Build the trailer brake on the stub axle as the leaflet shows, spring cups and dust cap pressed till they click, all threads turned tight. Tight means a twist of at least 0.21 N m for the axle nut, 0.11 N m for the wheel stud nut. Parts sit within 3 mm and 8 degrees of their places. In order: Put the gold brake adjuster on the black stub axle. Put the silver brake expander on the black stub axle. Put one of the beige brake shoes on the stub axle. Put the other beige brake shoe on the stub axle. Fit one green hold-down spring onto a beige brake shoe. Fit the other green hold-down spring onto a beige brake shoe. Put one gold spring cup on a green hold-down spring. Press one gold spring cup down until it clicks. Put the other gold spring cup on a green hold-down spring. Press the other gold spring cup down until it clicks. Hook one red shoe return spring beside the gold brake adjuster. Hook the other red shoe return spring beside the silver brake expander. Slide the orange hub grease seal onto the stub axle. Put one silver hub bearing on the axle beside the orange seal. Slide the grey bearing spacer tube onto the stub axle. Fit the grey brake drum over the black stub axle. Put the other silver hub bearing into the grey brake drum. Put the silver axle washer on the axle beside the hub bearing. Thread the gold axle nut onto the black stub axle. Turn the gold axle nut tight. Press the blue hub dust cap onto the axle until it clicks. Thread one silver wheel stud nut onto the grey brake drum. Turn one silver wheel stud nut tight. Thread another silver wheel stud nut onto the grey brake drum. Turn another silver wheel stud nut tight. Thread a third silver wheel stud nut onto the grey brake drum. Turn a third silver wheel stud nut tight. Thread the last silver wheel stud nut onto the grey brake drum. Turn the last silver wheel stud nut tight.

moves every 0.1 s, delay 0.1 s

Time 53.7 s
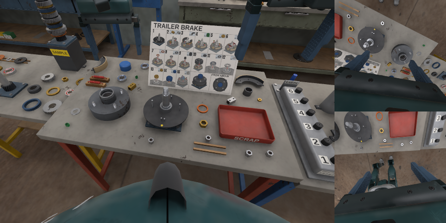C548 R547541316499600501600501499110e609499276 L465560356499600500400499500110e412515304

hold
R500502500 L500502500
R500508500e500508500 L500508500e500508500
R500516500e500517500 L500516500e500517500
R500522500e500522500 L500522500e500522500
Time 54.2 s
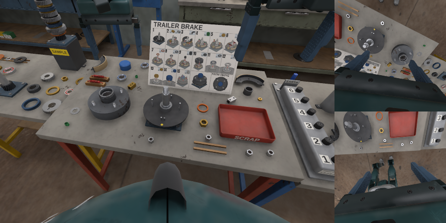C548 R547541316499600501600501499110e609498276 L465560356499600501400499500110e412514304

R500526500e501523500 L500526500e499524500
R500525500e501523500 L500525500e499523500
R500521500e500521500 L500522500e500521500
R500522500e500522500 L500522500e500521500
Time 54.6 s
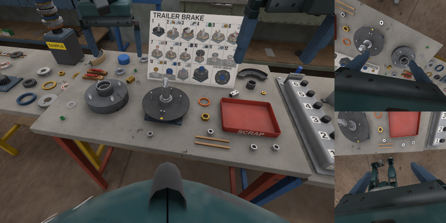C548 R547542316499600501600501499110e609498276 L465561356499600501400499500110e412514304

R500521500e500521500 L500521500e500521500
R500520500e500521500 L500519500e500520500
R500517500e499519500 L500517500e501519500
R500511500e499515499 L500511500e501515500
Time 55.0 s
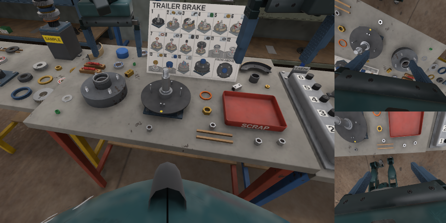C548 R547542316499600501600501499110e609498276 L465561356499600500400499500110e412514304

hold
R500500500
hold
hold
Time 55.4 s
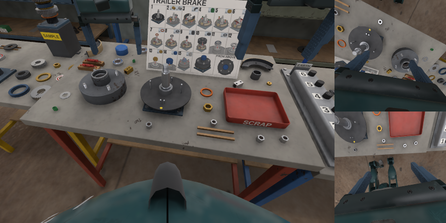C548 R547540316499600501600501499110e609499276 L465560356500600501400500500110e412515304

hold
B501501499
B506504493
B513510484
B522516474
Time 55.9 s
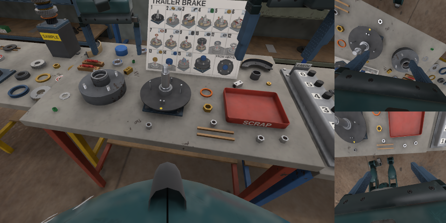C548 R547541316499600501600501499110e608499276 L465560356499600501400499500110e412515306

B530521465
B536526458
B540529453
B545531448
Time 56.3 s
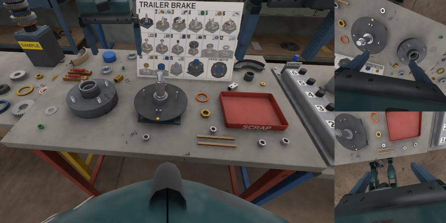C548 R547541316499600501600501499110e609499276 L465560356499600501400499500110e412515304

B547532445
B546531446
B544530448
B541528452
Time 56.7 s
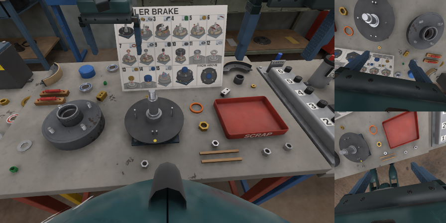C548 R547541316499600501600501499110e609499276 L465560356499600500400499500110e413515303

B536525457
B530522464
B523517473
B515511482
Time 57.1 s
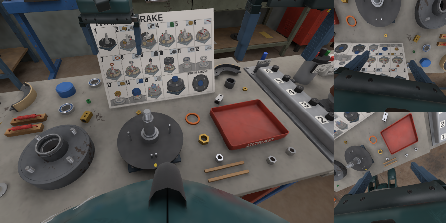C548 R547541316499600500600501499110e609499276 L465560356499600500400499500110e413515303

B506504492
hold
hold
hold
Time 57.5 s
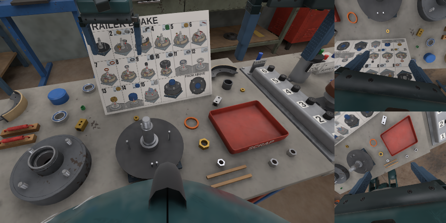C548 R547541316499600501600501499110e609499276 L465560356499600500400499500110e412515304

hold
hold
hold
R500504504500500500460 L497503498500499500460
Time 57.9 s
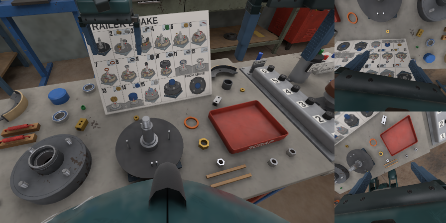C548 R547541316499600501600501499110e609499276 L465560356499600501400499500110e412515304

R500509510500499500460 L492508495500498500460
R500516518500496500460 L484516492500492500460
R500523527500491500460 L477522488500484500460
R500531536500486500467 L470529483500473500464
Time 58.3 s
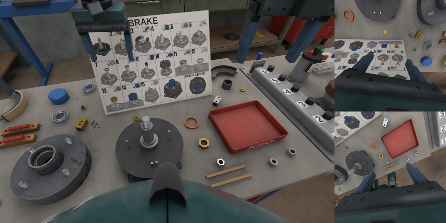C548 R547546322499600501600501503082e608501279 L460565353499600501400499491085e408517302

R500537543500481500500e489516523 L465535480500463500500
R501540545500477500500e486517524 L464536480499458500500
R501542545500475500500e485521525 L464536480499456500500
R501546543500473500500e484524525 L465537480500455500500
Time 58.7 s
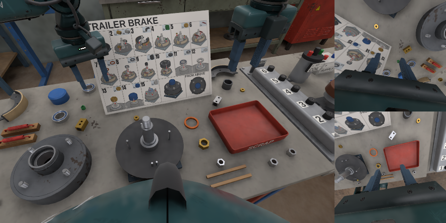C548 R547562340499600499594501534054e603508289 L445580345499600500421499439054e393522294

R500548539501473500500e484527523 L468537482500457500500
R500551534501474500500e485526519 L472536484499464499500
R500553528501476500500 L476534487500471500500
R500550521501480500500 L483530491500479500500
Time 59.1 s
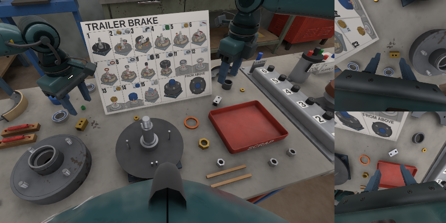C548 R548584357500600499573500568054e596519299 L431596337500600500469500405054e381529284

R500544513501485501500 L491524494500487500500
R500537507501490501500 L495517497500493500500
R500529504501493500500 L498511499
R500519502 L500505500
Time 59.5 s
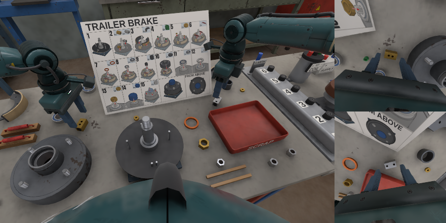C548 R548602362500600500558500582054e592530304 L427606335500600500487500401054e378534280

R500511500500499500500e498502501
R500505500
hold
hold
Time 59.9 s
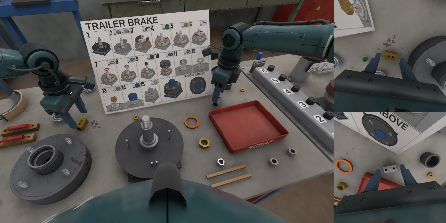C548 R548606362500600500556500583054e591532304 L427607335500600500486500401054e378534280

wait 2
L499504500
L498508499
L499512499
L499515500e502501503
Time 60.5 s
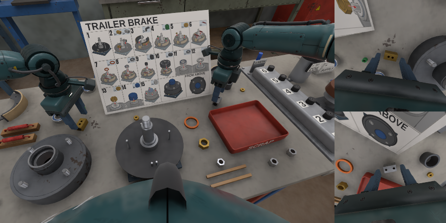C548 R548606362500600500556500583054e591532304 L427608334500600500486500401054e378535280

L500513500500501501500
L500507500
L500503500500500500500
hold
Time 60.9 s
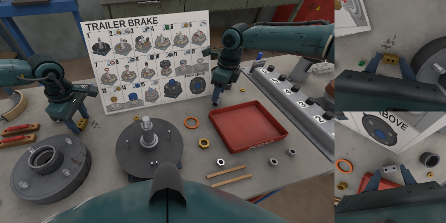C548 R548607362500600500556500583054e591532304 L427613334499600500485500401054e379535281

hold
L500500499500500500479
hold
hold
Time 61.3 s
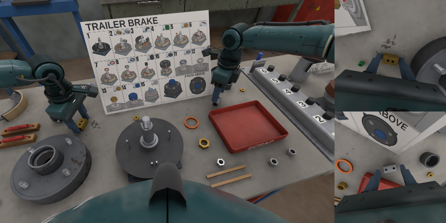C548 R548607362500600500556500583054e591532304 L427614334499600500486500401046e379536281

hold
hold
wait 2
L500495500
L501488500500502500500
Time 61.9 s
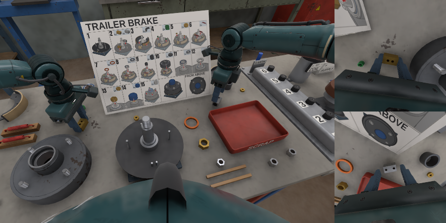C548 R548607362500600500556500583054e591532304 L426614334499600500486500401038e379536281

L503480497500510500500
L506473493500521500500
L512473487500532500500
L517477482500540500500
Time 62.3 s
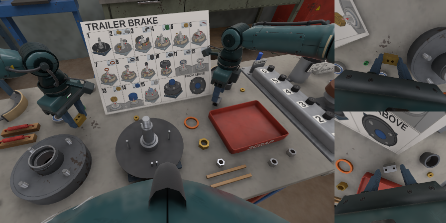C548 R548607362500600500556500583054e591532304 L429604332500600500463500407038e378533280

L520483479500544500500
L522486477499545500500e500494500
L526490472499542500500e504492504
L531493466500537500500e505493506
